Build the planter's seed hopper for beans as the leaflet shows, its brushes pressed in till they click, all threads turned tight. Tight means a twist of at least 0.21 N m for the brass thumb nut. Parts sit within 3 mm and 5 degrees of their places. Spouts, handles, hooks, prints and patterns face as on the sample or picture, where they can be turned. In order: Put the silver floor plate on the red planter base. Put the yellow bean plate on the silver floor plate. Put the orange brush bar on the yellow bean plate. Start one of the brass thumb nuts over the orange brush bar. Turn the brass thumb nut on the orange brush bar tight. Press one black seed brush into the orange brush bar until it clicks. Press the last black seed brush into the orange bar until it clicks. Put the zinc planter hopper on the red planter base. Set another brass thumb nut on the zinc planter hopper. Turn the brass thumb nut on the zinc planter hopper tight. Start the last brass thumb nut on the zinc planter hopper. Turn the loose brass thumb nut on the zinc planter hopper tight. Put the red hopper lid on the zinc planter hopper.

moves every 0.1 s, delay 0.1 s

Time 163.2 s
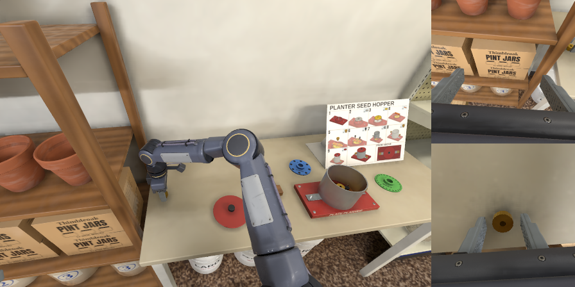C540 R447667367500600500514500401048e518585343 L384605276482557580598504519110e458542192

R500499500500500500466
hold
hold
R501499499
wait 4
R501492499
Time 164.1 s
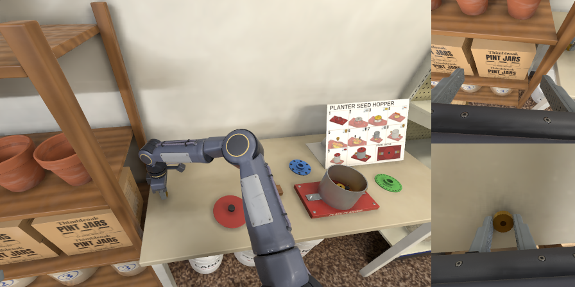C540 R447667367500600500514500401029e517585343 L384605276482557580598504519110e458542192

R502484499
R510474499500499500500
R521466499500497500500
R535464499500494500500
R544469498500492500500
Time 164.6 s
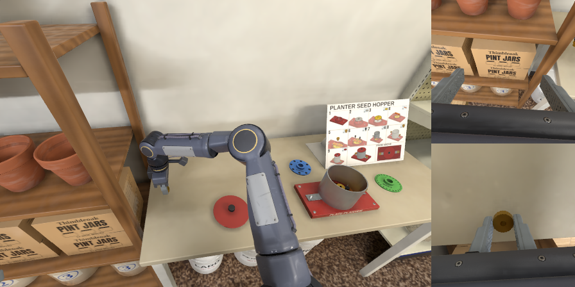C540 R451657367500600500516500401029e523578341 L384605276482557580598504519110e458542192

R550474498499491500500e545480490
R551479498499490500500e545484489
R553482499500490500500e544484485
R554484498500490499500
R555487498500490499500
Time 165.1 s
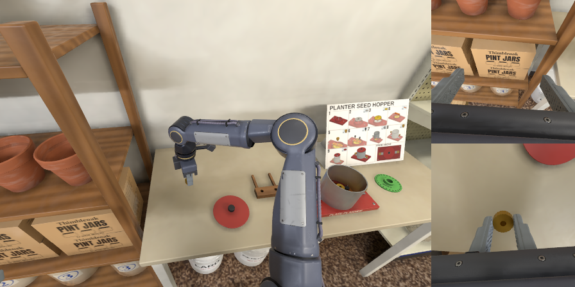C540 R477644367499600500533500406029e546567334 L384605276482557580598504519110e458542192

R555488498500489500500
R555490498500489500500
R555491498500490500500
R555492498500490499500e529490470
R556493498500489499500
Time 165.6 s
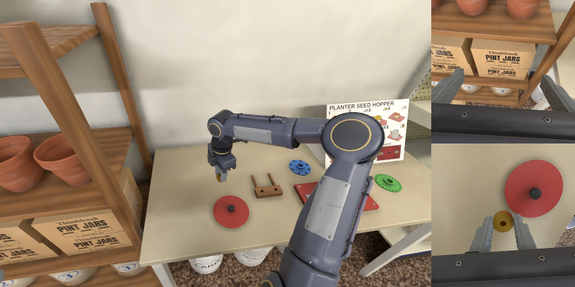C540 R507638366499600500551500414029e566558319 L384605276482557580598504519110e457542192

R555495498500489500500
R556496497500490500500
R555498497500490500500
R556499498500489499500
R556501498500489499500
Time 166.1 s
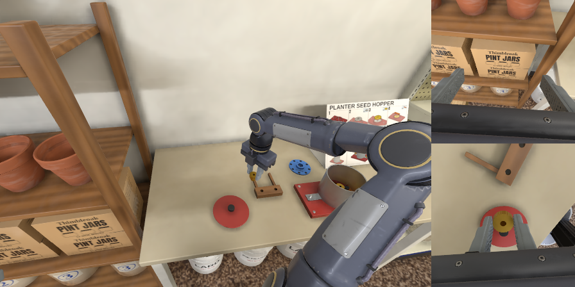C540 R537636366499600500567501425029e576552302 L384605276482557580598504519110e457542192

R555502498500490500500e509498483
R556503498500489500500
R553506498500489500500
R553509498500490499500
R554513498500490499500
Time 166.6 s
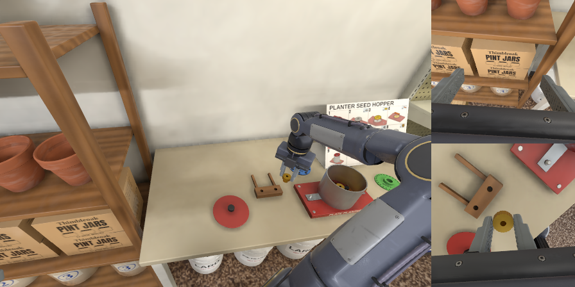C540 R567638365499600500580501440029e581551293 L384605276482557580598504519110e457542192

R550518498500491499500
R546524498500492500500
R532527498500495500500
R517526499e516516504
R506520499
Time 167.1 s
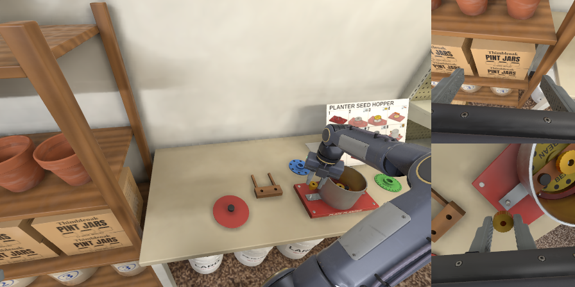C540 R592649364499600499588500453029e590558293 L384605276482557580598504519110e457542192

R501513499
R499506499
hold
R499499500500499500500
hold
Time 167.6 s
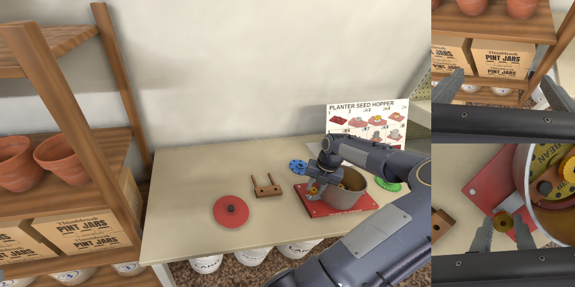C540 R594656364500600500588500453029e593562295 L384605276482557580598504519110e457542192

hold
R499499499
hold
R499500499
R499502498
R499504498
R499505498
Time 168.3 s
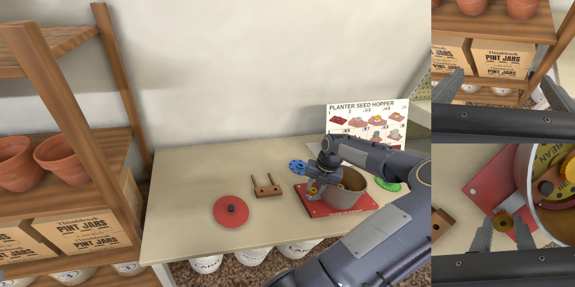C540 R594656364500600499589500454029e593562295 L384605276482557580598504519110e457542192

R499506499
R499507499
R499506500500509500500
R499502500500524500500
R499500499501537500500
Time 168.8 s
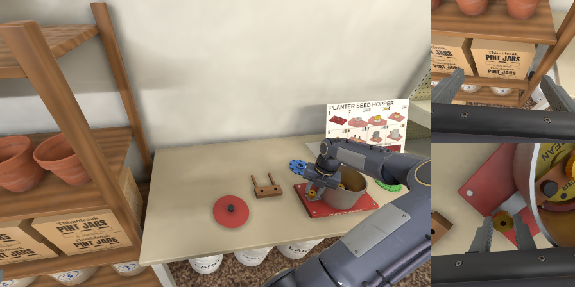C540 R593660364500600499586500449029e594563296 L384605276482557580598504519110e457542192

R499500499501547500500
R499500499500552500500
R499500499500552500500e493496504
R499500500500553500500
R499500500500554500500
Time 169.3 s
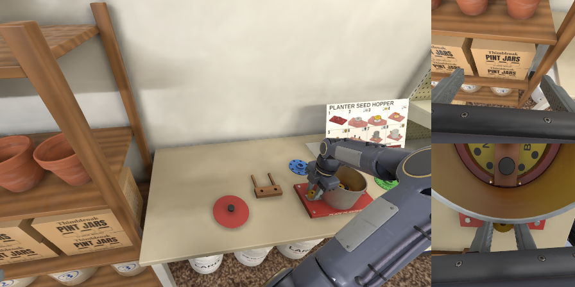C540 R594660364500600500528500404029e589560298 L384605276482557580598504519110e457542193

R499500500500553500500
R499500500500552500500
R499500500500553500500
R499500500500554500500
R499500500500554500500e495497503
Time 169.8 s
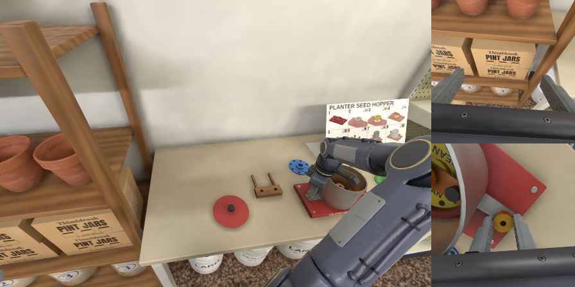C540 R594660364500600500427500432029e584557300 L384605276482557580598504519110e457542193

R499500500500554500500
R499500500500554500500
R499500500500554500500
R499500501500553500500
R500500500500554500500
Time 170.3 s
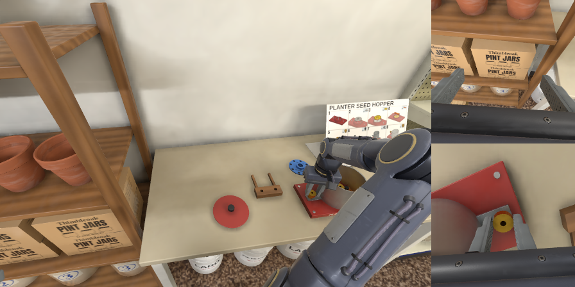C540 R593660364500600500403500525029e580555302 L384605276482557580598504519110e457542193

R500499500500553500500e495498503
R500499500500554499500
R500499500500553499500
R500499500500553500500
R500499500500554500500
